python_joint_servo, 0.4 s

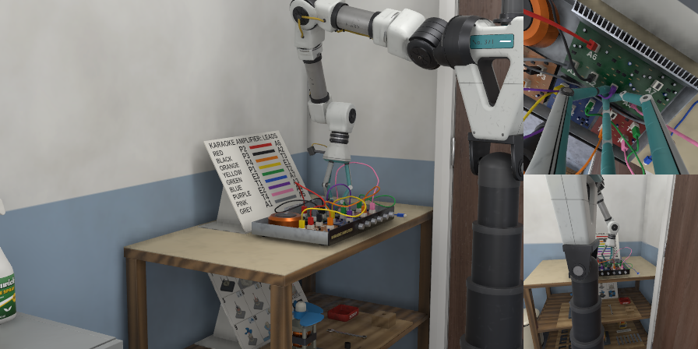R joints 143 64 101 104 -100 -36 1, -15 -604 888, 15 -1 -99, -95 -29 -14, 8, tips 0 -6 197, -14 4 192, -7 -8 196. Torso joints 497. Base. Camera 1673 1065 1345, -64 -76 -15, -76 64 0
arm.servo_j([2.500, 1.126, 1.768, 1.819, -1.738, -0.621, 0.024])
arm.gripper.move(0.008)
arm.move_thumb(0.000, -0.006, 0.197)
arm.move_index(-0.014, 0.004, 0.192)
arm.move_middle(-0.007, -0.008, 0.196)
torso.move(0.497)
base.move(0.000, 0.000, 0.000)

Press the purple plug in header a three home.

arm.servo_j([2.523, 1.119, 1.752, 1.827, -1.747, -0.608, 0.027])
arm.gripper.move(0.000)
arm.move_thumb(0.000, -0.002, 0.196)
arm.move_index(-0.003, 0.001, 0.195)
arm.move_middle(0.002, -0.002, 0.195)
